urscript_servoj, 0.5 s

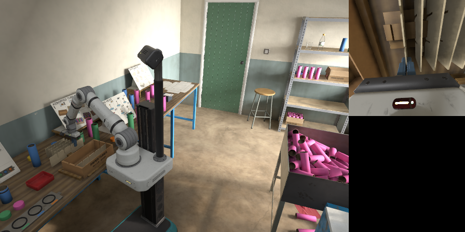R joints 88 53 88 0 39 -101, 79 -606 65, 0 -1 -100, 21 -98 1, 3. Torso joints 590. Base. Camera 837 917 1057, -73 -53 -43, -59 81 1
servoj([1.5407, 0.9244, 1.5338, 0.0029, 0.6760, -1.7584])
rq_move(249)
set_torso([0.590])
set_base([0.000, 0.000, 0.0000])

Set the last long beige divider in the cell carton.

servoj([1.5409, 0.8811, 1.5410, 0.0028, 0.7115, -1.7584])
rq_move(255)
set_base([0.000, 0.000, 0.0002])
